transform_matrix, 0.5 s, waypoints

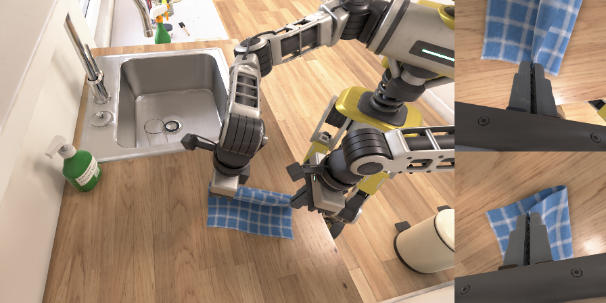R 579 -292 972, 7 -15 -99, -91 -42 0, 3. L 503 -124 973, 10 -22 -97, -91 -42 0, 3. Camera 802 -157 1471, -53 -28 -80, -53 85 5
right matrix: 0.415 -0.907 0.070 0.579 -0.894 -0.421 -0.154 -0.292 0.169 0.002 -0.986 0.972; gripper: 0.003
left matrix: 0.411 -0.906 0.105 0.503 -0.878 -0.424 -0.224 -0.124 0.247 0.000 -0.969 0.973; gripper: 0.003

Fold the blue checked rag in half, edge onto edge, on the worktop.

right matrix: 0.415 -0.907 0.074 0.613 -0.893 -0.421 -0.156 -0.280 0.173 -0.002 -0.985 0.944; gripper: 0.005
left matrix: 0.410 -0.905 0.110 0.535 -0.875 -0.425 -0.231 -0.109 0.256 -0.002 -0.967 0.944; gripper: 0.006
